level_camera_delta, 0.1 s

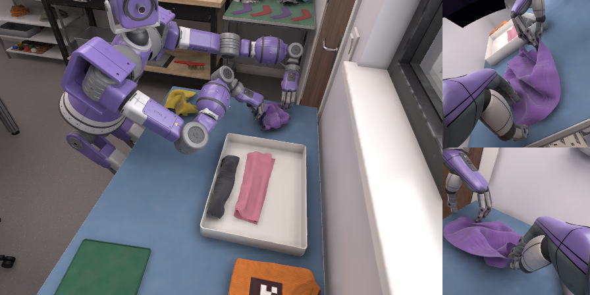R 171 708 947, 25 96 9, 92 -21 -32, 0, tips 13 41 125, 22 49 125, 3 49 126, -13 47 121. L 307 733 1068, -1 100 -7, 13 7 99, 45, tips 15 -17 124, 21 -76 125, 4 -77 125, -12 -77 121. Base. Camera 762, 2 69 72, 100 -3 0

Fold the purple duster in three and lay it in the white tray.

R500500500t508540477i496477488m503485491r500500500 L499507500500500500499t500500500i500500500m500500500r500501500
